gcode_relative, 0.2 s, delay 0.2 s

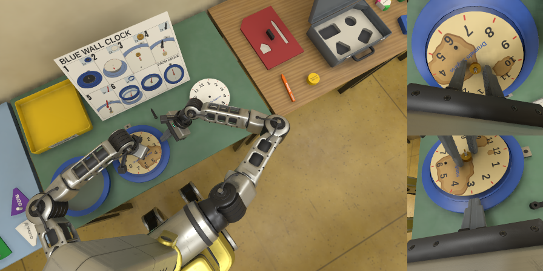R 382 -177 29, 7 71 -70, 100 -9 1, 0. L 390 -65 38, 0 0 -100, 87 50 0, 32. Base. Camera 112 -181 961, 19 -14 -97, -59 -81 0

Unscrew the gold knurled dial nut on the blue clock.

T1 G91 G1 X0.0 Y0.0 Z0.0 A0.0 B0.0 C0.0 S0.2
T2 G91 G1 X0.3 Y-0.3 Z0.2 A0.0 B0.0 C0.0 S0.0
